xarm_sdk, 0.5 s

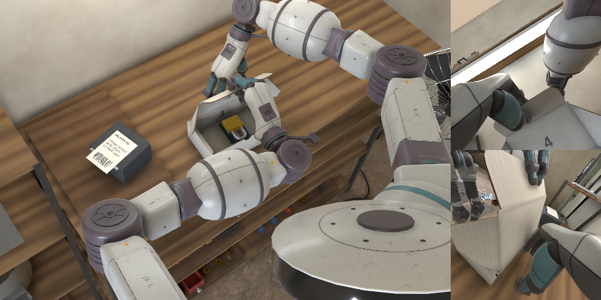R 713 -424 927, -9 -1 -100, -8 100 0, 70, tips 22 12 153, 29 103 155, 6 104 154. L 617 -358 1083, 86 -15 -49, -49 9 -87, 0, tips 21 -48 152, 31 -65 155, 6 -67 154. Base. Camera 26 310 2158, 37 -40 -84, -68 -74 5
right.set_servo_cartesian([713.3, -423.8, 927.1, -179.9, -5.0, -175.5])
right.set_gripper_position(502)
right.move_thumb(21.6, 12.4, 153.0)
right.move_index(29.5, 102.6, 154.6)
right.move_middle(5.7, 103.6, 154.4)
left.set_servo_cartesian([616.9, -357.6, 1083.5, -119.7, 0.0, -99.9])
left.set_gripper_position(0)
left.move_thumb(21.4, -48.1, 152.3)
left.move_index(30.7, -65.5, 155.0)
left.move_middle(6.1, -66.6, 154.1)
base.move(0.0, 0.0, 0.0)

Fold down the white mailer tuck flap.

right.set_servo_cartesian([714.0, -424.6, 926.3, -180.0, -5.1, -175.5])
right.move_thumb(21.7, 12.6, 152.8)
right.move_index(29.4, 102.8, 154.7)
right.move_middle(5.4, 104.2, 154.8)
left.set_servo_cartesian([636.6, -361.8, 1062.5, -99.2, 0.2, -99.8])
left.move_thumb(24.4, -65.2, 146.2)
left.move_index(29.1, -49.2, 148.1)
left.move_middle(6.7, -59.4, 150.5)
